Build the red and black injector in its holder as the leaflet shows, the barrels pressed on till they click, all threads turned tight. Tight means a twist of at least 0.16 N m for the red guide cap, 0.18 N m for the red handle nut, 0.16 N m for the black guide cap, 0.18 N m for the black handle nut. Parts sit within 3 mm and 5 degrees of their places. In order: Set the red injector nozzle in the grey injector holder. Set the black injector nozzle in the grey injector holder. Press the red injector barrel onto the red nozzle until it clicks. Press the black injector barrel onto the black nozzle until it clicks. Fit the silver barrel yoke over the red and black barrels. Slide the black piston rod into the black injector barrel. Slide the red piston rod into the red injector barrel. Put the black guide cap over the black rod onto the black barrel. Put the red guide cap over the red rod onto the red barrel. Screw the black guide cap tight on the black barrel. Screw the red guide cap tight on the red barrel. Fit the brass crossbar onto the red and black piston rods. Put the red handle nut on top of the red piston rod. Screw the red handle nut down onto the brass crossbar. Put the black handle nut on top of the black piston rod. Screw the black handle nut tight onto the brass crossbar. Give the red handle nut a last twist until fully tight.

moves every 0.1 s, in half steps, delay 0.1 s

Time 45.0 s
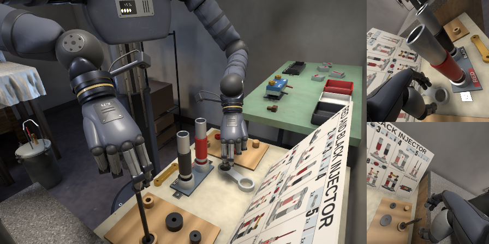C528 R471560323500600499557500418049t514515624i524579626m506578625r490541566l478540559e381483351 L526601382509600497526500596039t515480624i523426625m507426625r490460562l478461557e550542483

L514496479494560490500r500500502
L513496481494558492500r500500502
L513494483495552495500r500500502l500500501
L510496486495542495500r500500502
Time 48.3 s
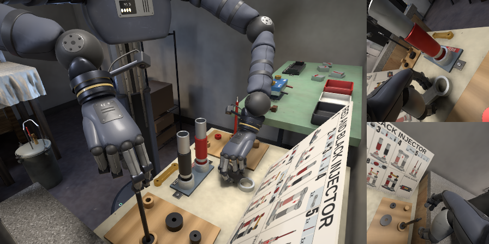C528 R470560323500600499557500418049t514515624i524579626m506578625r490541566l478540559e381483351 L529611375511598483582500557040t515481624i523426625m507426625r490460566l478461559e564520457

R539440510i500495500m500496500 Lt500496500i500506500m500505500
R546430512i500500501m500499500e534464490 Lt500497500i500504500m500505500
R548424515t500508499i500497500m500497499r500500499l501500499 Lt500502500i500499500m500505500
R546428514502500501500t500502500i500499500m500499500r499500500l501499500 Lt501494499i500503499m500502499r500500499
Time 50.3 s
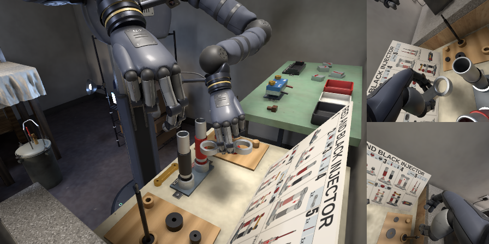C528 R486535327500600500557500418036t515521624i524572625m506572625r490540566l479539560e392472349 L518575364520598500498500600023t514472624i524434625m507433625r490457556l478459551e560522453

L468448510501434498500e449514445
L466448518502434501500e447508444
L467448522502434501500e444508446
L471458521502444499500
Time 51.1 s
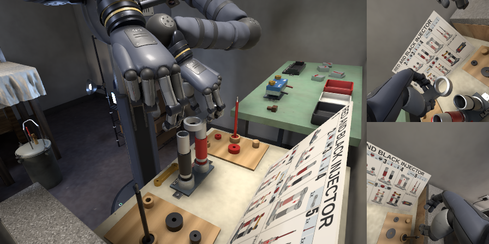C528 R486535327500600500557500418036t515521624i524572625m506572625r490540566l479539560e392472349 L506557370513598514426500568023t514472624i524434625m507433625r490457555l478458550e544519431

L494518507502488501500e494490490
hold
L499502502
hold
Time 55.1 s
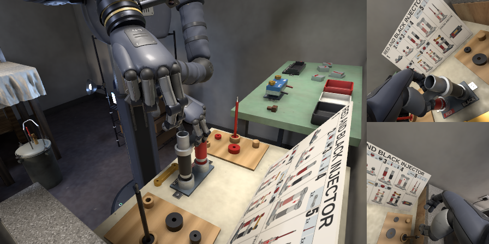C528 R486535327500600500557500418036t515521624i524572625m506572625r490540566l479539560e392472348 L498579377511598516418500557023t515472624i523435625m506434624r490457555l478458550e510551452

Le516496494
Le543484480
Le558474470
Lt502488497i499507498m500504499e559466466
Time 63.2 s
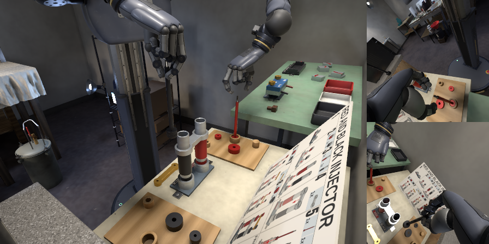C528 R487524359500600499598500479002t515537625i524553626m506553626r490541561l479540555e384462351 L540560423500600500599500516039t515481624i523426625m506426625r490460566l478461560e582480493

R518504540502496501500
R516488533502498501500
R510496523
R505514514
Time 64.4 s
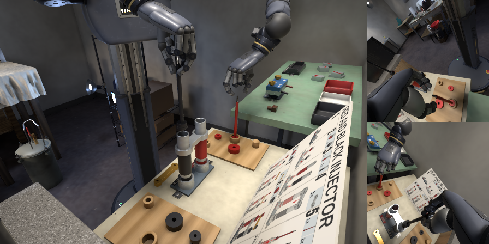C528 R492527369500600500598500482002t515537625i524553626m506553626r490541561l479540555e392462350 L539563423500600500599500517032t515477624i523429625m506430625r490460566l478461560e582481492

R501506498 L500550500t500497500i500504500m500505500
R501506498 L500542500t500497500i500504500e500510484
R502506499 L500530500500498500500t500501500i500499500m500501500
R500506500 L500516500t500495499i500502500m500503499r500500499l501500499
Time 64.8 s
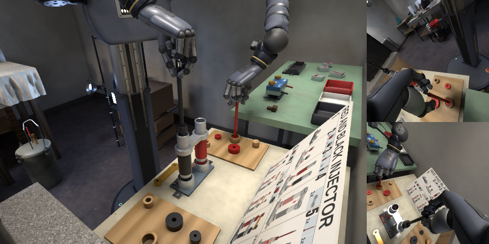C528 R492528368500600500598500482002t515537625i524553626m506553626r490541561l479540555e392463349 L539573423500600500599500517024t515474624i523434625m506435625r490460566l478461560e582484489

R500506500 Lt500498500m501500500r499500500
R500506500 Lt500495499m500503499r500500499l500500499
R500508500 Lt500500501m500499500r500500501l500500501
R500508500 Ll500500501
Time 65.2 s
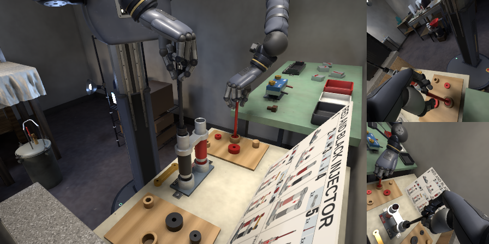C528 R492530368500600500598500483002t515537625i524553626m506553626r490541561l479540555e393464349 L539575423500600500599500517019t515470624i523436625m506437625r490460565l479461559e582485488

R500508500
R500508500
R500508500
hold
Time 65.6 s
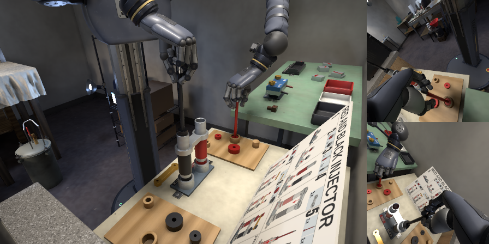C528 R492532368500600500598500482002t515537625i524553626m506553626r490541561l479540555e393466349 L539575423500600500598500517021t515471625i523436625m506436625r490460567l479461560e582485488

hold
R498500499
hold
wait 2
R500522500
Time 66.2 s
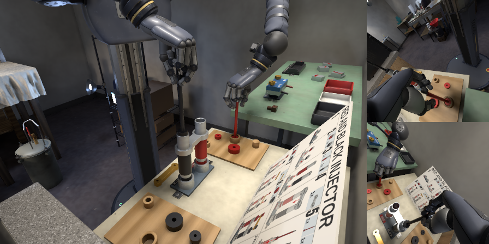C528 R492533368500600500598500482002t515537625i524553626m506553626r490541561l479540555e393466349 L539575423500600500598500517021t515471625i523436625m506436625r490460567l479461560e582485488

R500546500e511522497
R499562502e509532496
R500568500e511538497
R500572500
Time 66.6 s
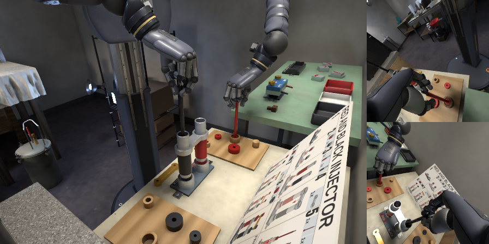C528 R492541368500600500598500482002t515537625i524553626m506553626r490541561l479540555e394470348 L539575423500600500598500517021t515471625i523436625m506436625r490460567l479461560e582485488

R500568500
R499562502
R500548500
R499536502
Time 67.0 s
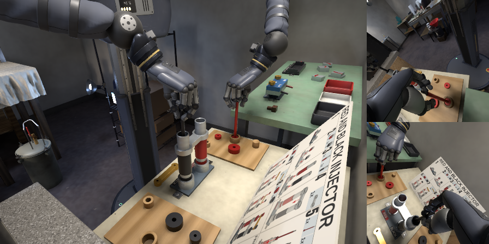C528 R492555368500600500598501483002t515537625i524553626m506553626r490541561l479540555e396480348 L539575423500600500598500517021t515471625i523436625m506436625r490460567l479461560e582484487

R499526502
R500514500
hold
hold
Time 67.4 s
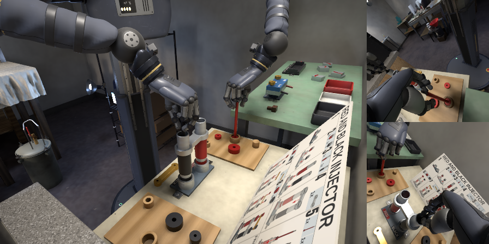C528 R492562368500600500598500482002t515537625i524553626m506553626r490541561l479540555e397485348 L539575423500600500598500517021t515471625i523436625m506436625r490460567l479461560e582484487

Rt501504499m500498499 Lt500495499i500503500m500504500
Rt500501500i500499500m500499500 L499502498499502502500t500494499i500504500
R500496500t500499500i500501500m500501500 Lt500495500i500504500m500505500
Rt500498500i500502500m500502500 Lt500497500i500504500m500505500
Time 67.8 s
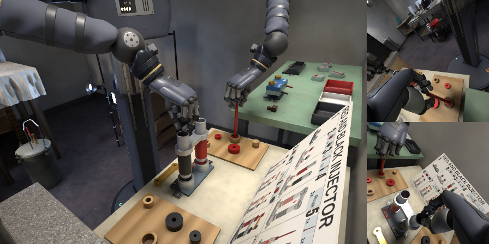C528 R492562368500600500598500482003t515536625i524553626m506554626r490541561l479540555e397485348 L539575423499600500599501516013t515467624i523439625m506439625r490460567l479461560e582484487

R500496500t500497500i500504500m500504500 Lt500497500i500504500m500505500
R499492502t500496500i500505500m500505500 Lt499496500i500504500m500505500
R498476501t500489500i500513500m500512500r500500502l500500502 Li500505500m500505500
R498460499t500483499i500519499m500519499r500499503e499468498 Lt500498500i500505500m500505500
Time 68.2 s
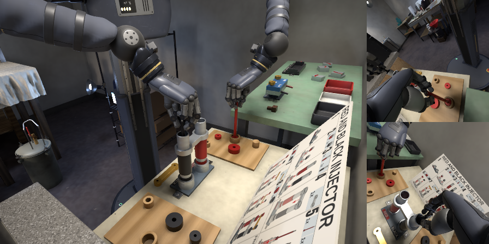C528 R492561368500600500598500482010t515533625i524557626m506558626r490541561l479540555e397484348 L539575423499600500599501516005t515464624i523443625m506444625r490460567l479461560e582485487

R501448498t500482499i499521499m500520499e497458497 Li500501500m500501500
R499448496500498500500t500488500m500513500r500500502l500500502e492462498 Lt501494498i500500499m500501499r500500498l500500498
R494490476500488500500t500495500i500506500r500500502e488480499 Lr500500497
R488542453500478500500e492498500 L499498502t500494499i499503499m500503499r500500497l501500497
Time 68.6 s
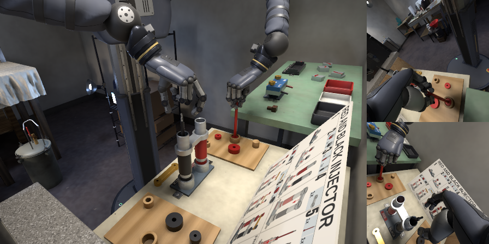C528 R492551367500600500599500484052t515513624i523581625m506580625r491540564l479540558e395477348 L539575423499600500599501516002t515463624i524444625m507446626r490460565l478461559e582485487

R487574443500476500500l500499501e504506499 L500478500i499504499r500500497
R486584444500476500500e517512498 L499458498500498500500l501499498
R487584449500476500500e519518499 L493444494500490500500r500499498l500499498
R491578450498476499500e514548502 L490434491500482500500
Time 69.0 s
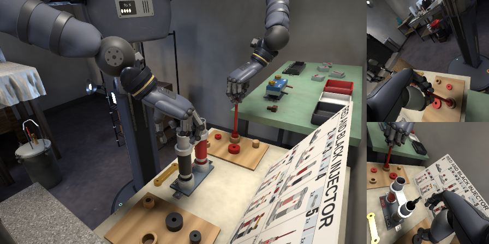C528 R489567355500600500600500503053t515513624i524581625m506580625r491540565l478539559e396477348 L539569423499600500598501518002t515462625i524444626m507447626r490460562l479460556e582483489

R491578450498476499500e494586509 L484430483500472500500
R485586448500476500500 L476432475500460500500
R484586446500476500500 L468430464500454500500
R487582449499476498500 L462430457500452500500
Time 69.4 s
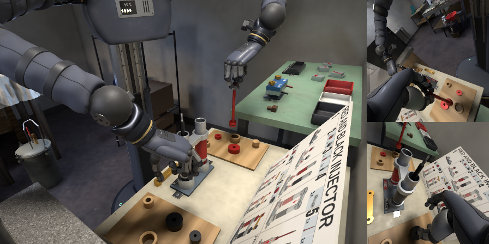C528 R486585344499600500598501520053t515513624i524581625m506580625r491540565l478539560e397494350 L535554418500600500591500542002t515462625i524444625m507447626r490459561l479460555e582478495

R491568458499480498500 L455432451500452500500
R494548469498484499500 L448432447502452501500e502464455
R496526482 L445430444501452502500e501454444
L443430441499450502500
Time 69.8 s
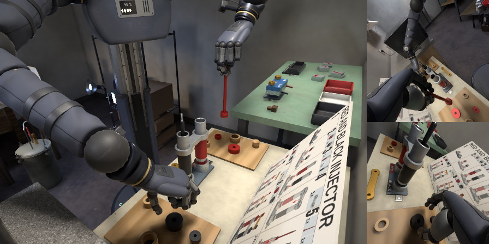C528 R485598336500600500594500533053t515513624i524581625m506580625r491540565l478539560e401510355 L525538407500600500570500571002t515462625i524444625m507447626r490459561l479460555e582472490

R498500499 L443432441500452500500
L445436442500454500500
L454466448499464502500
L461502459499478502500
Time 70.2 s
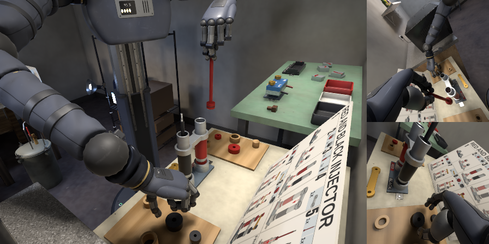C528 R484599335500600500594500533053t515513624i524581625m506580625r491540565l478539560e402511355 L512524394500600500542500591002t515462625i524444625m507447626r490459561l479460555e580462474

L470508467499488502500
L475488470
L480492480
L487510488e492498477
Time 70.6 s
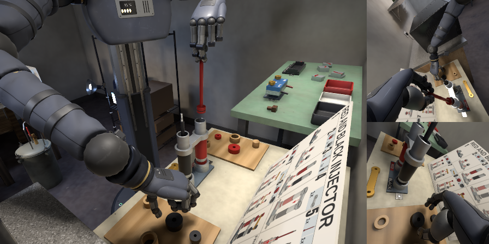C528 R485599335500600500594500533053t515513624i524581625m506580625r491540565l478539560e402511355 L506524387499600499535501594002t515462625i524444625m507447626r490459561l479460555e577460461

L493516494
R500500500
hold
hold
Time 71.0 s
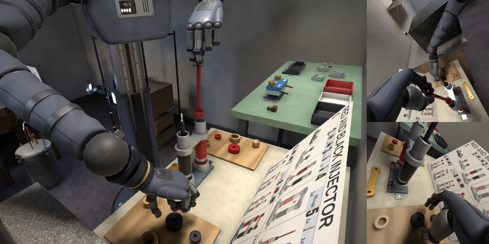C528 R484599335500600500594500533053t515513624i524581625m506580625r491540565l478539560e402511355 L505527386499600500535501594002t515462625i524444625m507447626r490459561l479460555e576460457

hold
hold
R500516500500498500500 L499502502
R500532500 L501506502
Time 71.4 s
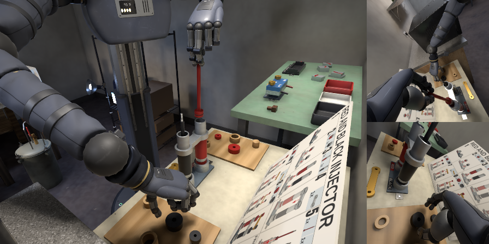C528 R484599335500600500594500533053t515513624i524581625m506580625r491540565l478539560e402511355 L505526386499600499535501594002t515462625i524444625m507447626r490459561l479460555e576460457

R500538500 L501506502
R500536500 L501506502
R499532502 L499506502
R500524500 L499506502
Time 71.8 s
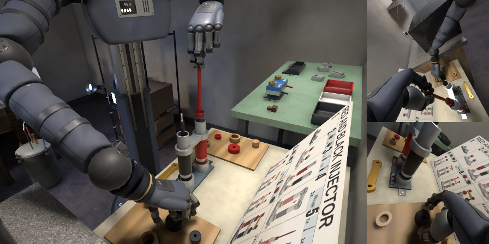C528 R484607335500600500594500534053t515513624i524581625m506580625r491540565l478539560e405516358 L505528386499600499535501594002t515462625i524444625m507447626r490459561l479460555e576461458

L499506502
R500504500 L499506502
L499506502
L500508500
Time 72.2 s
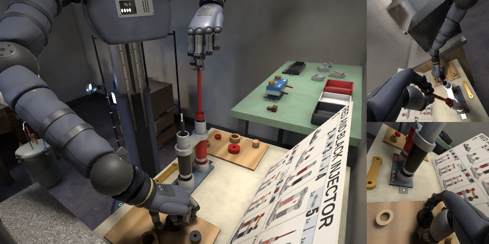C528 R484610335500600500594500534053t515513624i524581625m506580625r491540565l478539560e407519360 L505529386499600499535501594002t515462625i524444625m507447626r490459561l479460555e576462458

R500498500 L500508500
L500508500
L500510500
L500508500
